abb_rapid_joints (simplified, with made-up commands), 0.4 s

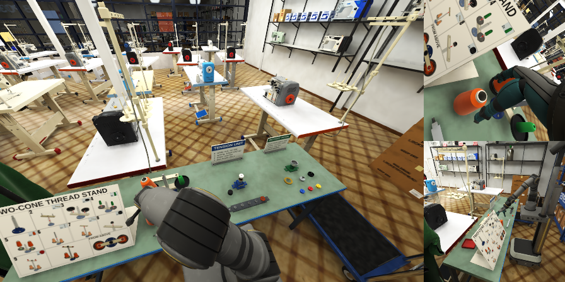R joints -79 23 -38 120 7 6 16, 401 296 151, 0 0 -100, 91 41 0, 81, tips 13 -9 104, 17 87 105, 4 88 105. Torso joints 573. Base. Camera 19 129 775, 72 -27 -64, -36 -93 0
MoveAbsJ [-78.8,23.3,-38.4,120.2,6.9,6.3,16.5], v10, fine, tool0;
g_MoveTo 80.6;
Set_thumb [12.5,-8.8,103.8];
Set_index [17.4,87.5,104.8];
Set_middle [3.8,88.0,104.8];
Set_torso [573.5];
Set_base [0.0,0.0,0.0];

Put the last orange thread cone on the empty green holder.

MoveAbsJ [-70.9,30.0,-29.7,119.7,8.7,-0.8,16.1], v100, fine, tool0;
g_MoveTo 70.5;
Set_thumb [12.5,-2.4,103.9];
Set_index [17.3,80.3,105.8];
Set_middle [3.8,79.9,105.5];
Set_base [0.1,0.1,0.0];
